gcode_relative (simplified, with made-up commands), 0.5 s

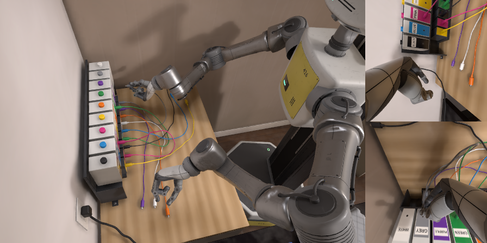R 798 -121 163, 93 -35 -9, -1 23 -97, 0, tips 17 39 134, 17 62 136, 7 48 68, -12 47 60. L 606 418 176, 17 64 -75, -97 26 0, 12, tips 15 -31 134, 16 -70 136, 6 -47 80, -11 -43 71. Base. Camera 568 691 966, -2 -61 -79, -100 -3 4

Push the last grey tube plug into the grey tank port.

T1 G91 G1 X40.6 Y1.8 Z-8.1 A-1.0 B1.4 C2.4 S0.0
T2 G91 G1 X0.1 Y0.4 Z-0.2 A0.0 B0.0 C0.0 S11.4
